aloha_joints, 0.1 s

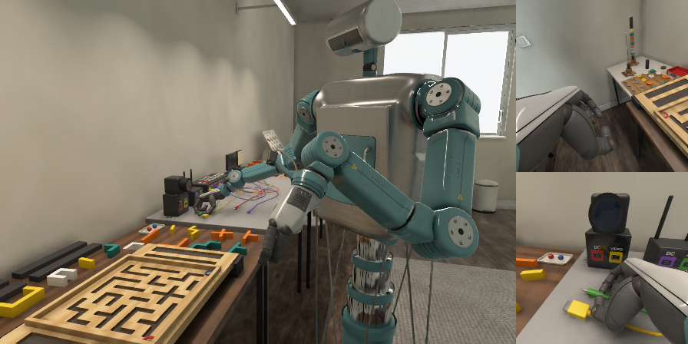R joints -22 42 29 71 90 -27 5, 343 -630 -1, 51 36 -78, 57 -82 0, 0, tips 18 35 106, 19 56 108, 7 44 69. L joints 30 20 -20 116 0 -98 77, 540 238 190, 32 -27 -91, -65 -76 0, 10, tips 17 -29 106, 17 -65 108, 7 -44 74. Torso joints 351. Base. Camera 810 702 436, -48 -86 -18, -87 49 0
[0.528, 0.355, -0.341, 2.020, -0.003, -1.717, 1.352, 0.10, 0.017, -0.029, 0.106, 0.017, -0.065, 0.108, 0.007, -0.044, 0.074, -0.381, 0.734, 0.501, 1.238, 1.578, -0.468, 0.080, 0.00, 0.018, 0.035, 0.106, 0.019, 0.056, 0.108, 0.007, 0.044, 0.069, 0.351, 0.000, 0.000, 0.000]

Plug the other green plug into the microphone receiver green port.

[0.528, 0.355, -0.341, 2.021, -0.003, -1.718, 1.352, 0.10, 0.017, -0.030, 0.106, 0.017, -0.064, 0.108, 0.007, -0.044, 0.074, -0.429, 0.768, 0.499, 1.284, 1.572, -0.447, 0.148, 0.01, 0.020, 0.057, 0.092, 0.023, 0.035, 0.093, 0.007, 0.044, 0.066, 0.351, 0.000, 0.000, 0.000]
